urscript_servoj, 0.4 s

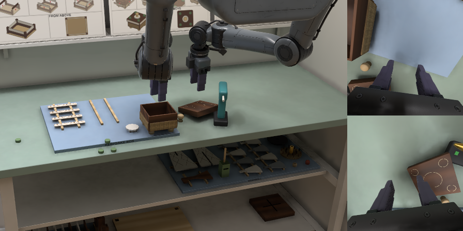R joints 15 0 -27 77 -20 -86 -46, 488 -61 870, 11 -5 -99, -99 -5 -11, 50. L joints 13 -2 -17 74 -23 -87 -41, 477 98 849, 0 2 -100, 99 16 0, 50. Torso joints 666. Base. Camera -1166 676 1630, 83 -33 -44, -35 -94 4
servoj([0.2641, 0.0004, -0.4762, 1.3424, -0.3553, -1.4939, -0.7991]) # right
rq_move(119) # right
servoj([0.2341, -0.0372, -0.2962, 1.2883, -0.3993, -1.5256, -0.7175]) # left
rq_move(120) # left
set_torso([0.666])
set_base([0.000, 0.000, 0.0000])

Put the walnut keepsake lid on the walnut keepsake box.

servoj([0.3468, -0.0706, -0.3588, 1.1287, -0.4318, -1.4711, -0.9203]) # right
servoj([0.2333, -0.0332, -0.2975, 1.2859, -0.4043, -1.5157, -0.7244]) # left
